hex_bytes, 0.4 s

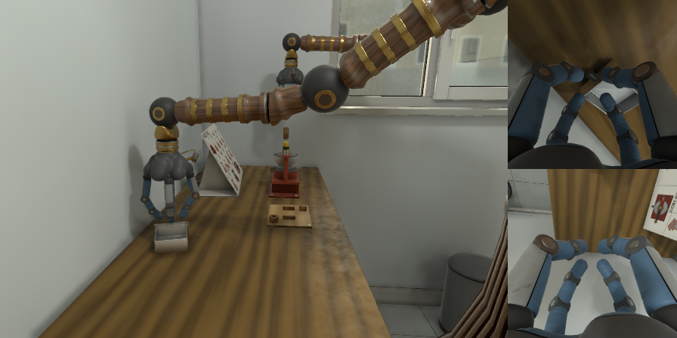R 165 99 1557, 0 100 0, -71 0 71, 28, tips 0 -24 179, 24 0 179, 0 24 179, -24 -1 179. L -234 352 895, 0 100 0, 98 0 22, 42, tips 0 31 179, 31 0 179, 0 -31 179, -31 0 179. Base. Camera 420, 0 24 97, 100 0 0

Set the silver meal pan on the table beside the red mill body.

800800800800800800DB38008008008008008008008008008008008008047F8991800800800C85800800800800800800800800800800800800800800800
